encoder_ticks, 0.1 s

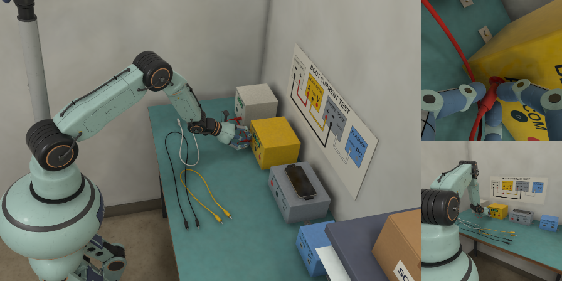R joints -25 57 91 39 -38 38, 676 233 43, 85 0 -53, 26 -87 42, 13, tips 0 -16 146, 13 7 143, -9 7 145. Torso joints 291. Base. Camera 220 -968 1119, 19 74 -65, 97 -23 2
1762,2701,3080,2497,1621,2485,13,0,-16,146,13,7,143,-9,7,145,291,0,0,2048

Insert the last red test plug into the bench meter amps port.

1761,2700,3080,2500,1622,2483,17,0,-18,146,14,8,143,-11,8,145,291,0,0,2048
